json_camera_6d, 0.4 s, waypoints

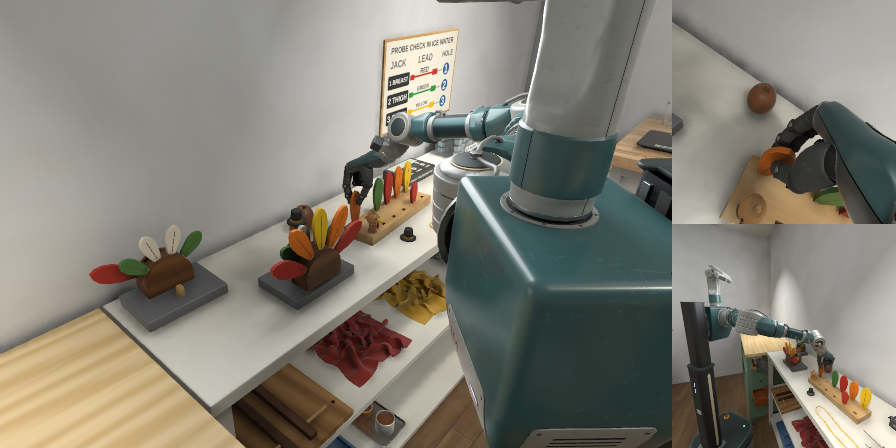R 50 -62 1198, -11 93 35, -81 -29 51, 4, tips 15 37 124, 24 56 125, 6 56 125, -10 41 64, -21 39 58. Base. Camera 619, 0 -88 -48
{"arm": {"position": [0.050, -0.062, 1.198], "rotation": [-0.579, 0.228, -0.783, -0.807, -0.292, 0.513], "gripper": 0.004, "thumb": [0.015, 0.037, 0.124], "index": [0.024, 0.056, 0.125], "middle": [0.006, 0.056, 0.125], "ring": [-0.010, 0.041, 0.064], "little": [-0.021, 0.039, 0.058]}, "base": [0.000, 0.000, 0.000]}

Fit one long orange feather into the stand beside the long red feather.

{"arm": {"position": [0.047, -0.082, 1.185], "rotation": [-0.580, 0.238, -0.779, -0.807, -0.296, 0.510], "gripper": 0.000, "thumb": [0.016, 0.048, 0.121], "index": [0.023, 0.050, 0.123], "middle": [0.006, 0.051, 0.123], "ring": [-0.010, 0.041, 0.060], "little": [-0.020, 0.039, 0.055]}, "base": [0.000, 0.000, 0.000]}
